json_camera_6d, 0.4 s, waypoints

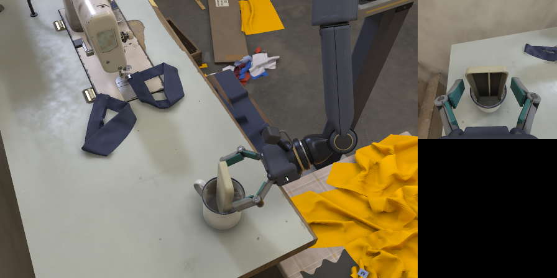R 39 88 811, -89 40 22, -20 -78 60, 90. Camera 812, 1 -61 -79
{"arm": {"position": [0.039, 0.088, 0.811], "rotation": [-0.405, -0.489, -0.773, -0.202, -0.776, 0.597], "gripper": 0.090}}

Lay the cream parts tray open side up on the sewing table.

{"arm": {"position": [0.081, 0.069, 0.801], "rotation": [-0.405, -0.489, -0.773, -0.202, -0.777, 0.597], "gripper": 0.090}}
